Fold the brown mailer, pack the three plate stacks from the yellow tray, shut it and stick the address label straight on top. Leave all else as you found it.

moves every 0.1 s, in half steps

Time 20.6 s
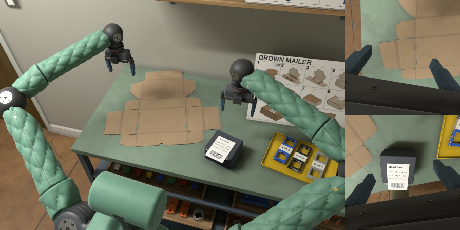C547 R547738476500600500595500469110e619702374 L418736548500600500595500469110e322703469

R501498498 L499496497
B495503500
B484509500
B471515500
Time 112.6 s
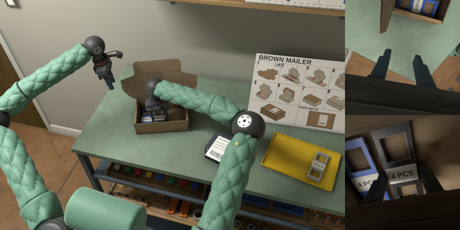C547 R460791520500600500600500505059e551715433 L410737527514599499504498400042e302717459

hold
R504488497
R508464497
R513436495
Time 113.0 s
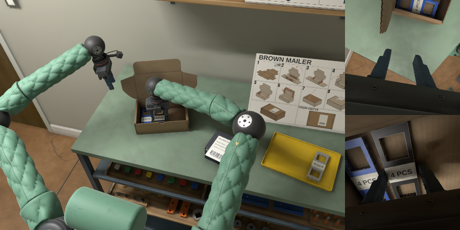C547 R460789520500600500600500505059e551714433 L409737527514599499504498400042e302717459

R521408492e497472488
R532396489e503464479
R552400483500504500500e520468472
R573426473500506500500e541480466
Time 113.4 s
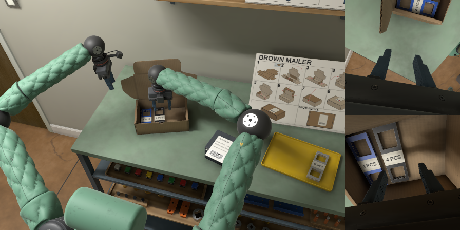C547 R467770518500600500600500504059e555705426 L409736526514599499504498400042e302717459

R592458460500508500500e560492458
R603484452500510500500e573504453
R606496449500512500500e575508449
R606498449500512500500e573510449
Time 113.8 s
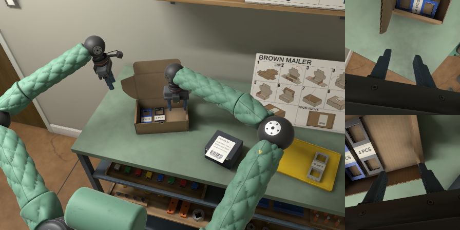C547 R487765509500600500600500497059e571703413 L410736527514599499504498400042e302717459

R604496450498512499500e570514447
R606494449498512499500e570516442
R606496451500510500500e565516442
R608498450500510500503e565518438
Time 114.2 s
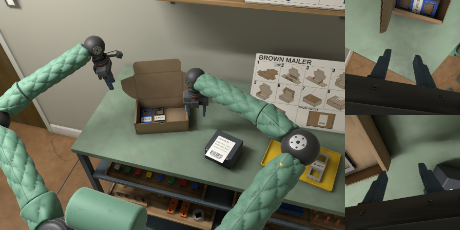C547 R508765499500600500599500489059e586704399 L409737527514599499504498400042e301718459

R606496449500512500500e561520438
R607496447500512500500e559524437
R606496451500512500500e554524437
R606498449498512499500e551524436
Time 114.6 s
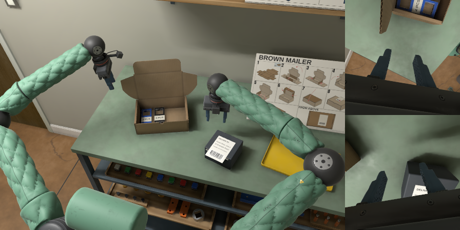C547 R530765489500600500598500480062e600708382 L410736527514599499504498400042e301718459

R606496449498512499500e549526435
R606496449500510500500e546528436
R608498450501510498500e543528432
R606496451501512498500e537528436
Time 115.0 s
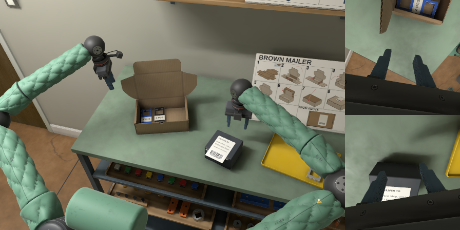C547 R552764479500600500596500473062e610713365 L410737527514599499504498400042e301718459

R604496450500512500500e536534438
R605496448498512499500e534534439
R606498449498510499500e528532440
R606496449500512500503e527532440
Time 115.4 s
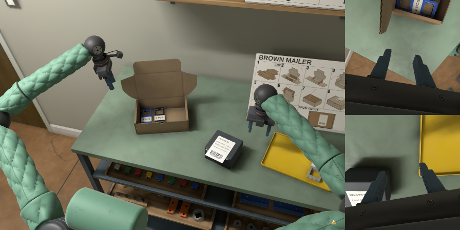C547 R574764468500600500594500465062e618719350 L410736526514599499504498400042e301718459

R606496451500512500500e525536443
R604496450501512498500e521534448
R606496451499512497500e518532449
R604496450500510500500e514528451
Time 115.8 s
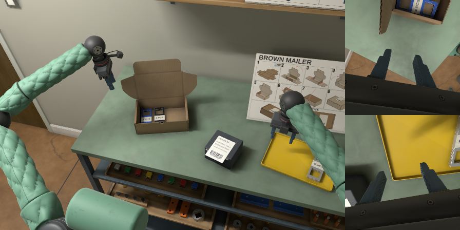C547 R596764458500600500590500457065e623727335 L410736526514599499504498400042e301718459

R604496450500510500500
R604496450500512500500
R604494450499512497500
R598496452499512497500e507522468
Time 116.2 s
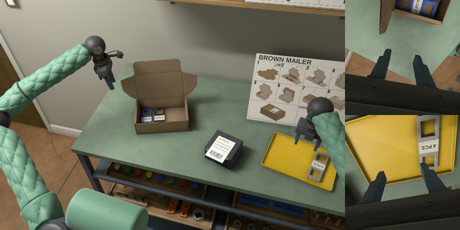C547 R618764448500600500587500450065e626734323 L410736526514599499504498400042e301718459

R583496460501510498500e503512475
R561496469500506500500e503510490
R530496483
hold
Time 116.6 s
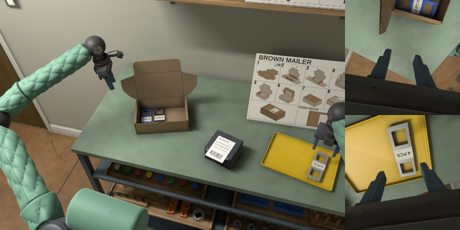C547 R631764441500600500584500446065e626738318 L410736526514599499504498400042e301718459

hold
R496494498
hold
hold
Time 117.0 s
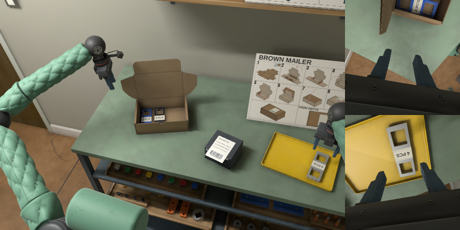C547 R631764441500600500584500446065e626738318 L410736527514599499504498400042e301718459

R498516499
R500542500
R500572500500502500500
R502588501e504520502
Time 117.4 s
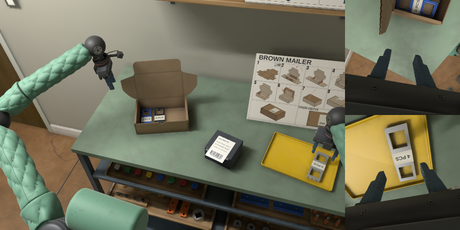C547 R632772441500600500584500446065e627741317 L410736526514599499504498400042e301718459

R500588500e504518506
R499568497e503514504
R496546498
R498534499
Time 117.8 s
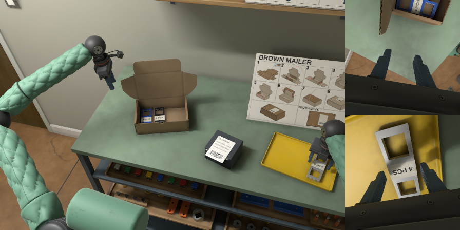C547 R632788442500600500584500445065e628745315 L410736526514599499504498400042e301718459

R498518499
hold
R496496498
R496496498500500500476
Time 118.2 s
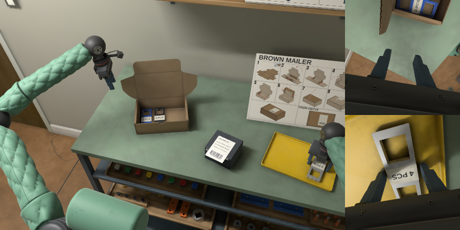C547 R632791442500600500584500445065e628746315 L410736526514599499504498400042e301718459

hold
hold
hold
hold
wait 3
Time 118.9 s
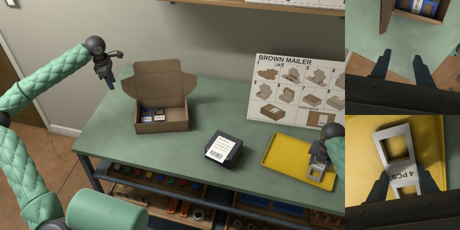C547 R632791442500600500584500445051e628746315 L410736526514599499504498400042e301718459

R498468499
R498438499
R496408500
R488392503e493460528
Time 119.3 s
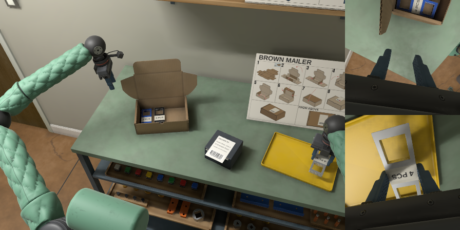C547 R632781442500600500584500445051e627744316 L410736526514599499504498400042e301718459

R464398514500496500500e491450538
R438416528500492500500e488446548
R417450540500490500500e489454557
R402476548500490500500e488460563
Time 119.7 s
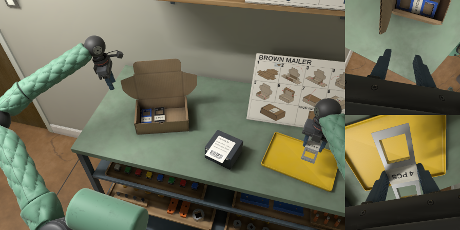C547 R621764447500600500586500449051e625734323 L410736526514599499504498400042e301718459

R399494549500488500500e487462565
R397496548500488500500
R394496549500488500500
R394496549500488500500e481468577
